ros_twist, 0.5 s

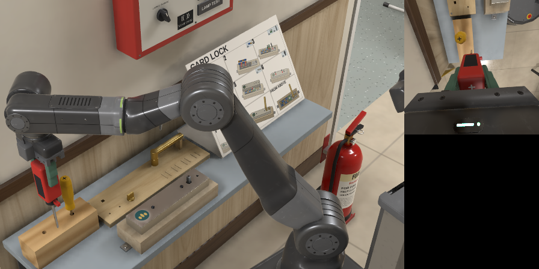R 490 452 262, 0 1 -100, -98 -18 0, 42. Base. Camera -528 785 1204, 62 -47 -63, -60 -80 1

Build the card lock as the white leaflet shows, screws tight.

twist: {linear: {x: 0.039, y: 0.047, z: -0.009}, angular: {x: 0.00, y: 0.00, z: -0.02}}
gripper: {position: 0.032}
cmd_vel: {linear: {x: 0.000, y: 0.000}, angular: {z: 0.000}}
